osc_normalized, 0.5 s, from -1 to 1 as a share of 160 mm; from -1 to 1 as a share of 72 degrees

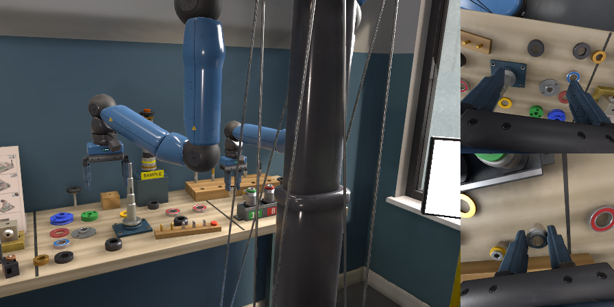R 437 -58 85, 0 0 -100, -6 100 0, 31. L 290 424 203, 0 0 -100, 0 100 0, 94. Base. Camera -784 538 548, 88 -42 -24, -43 -90 2

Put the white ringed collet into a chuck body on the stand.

[-0.277, -0.483, 0.326, 0.000, 0.000, 0.000, 1.00, 0.000, 0.000, 0.000, 0.000, 0.000, 0.000, -1.00, 0.000, 0.000, 0.000]
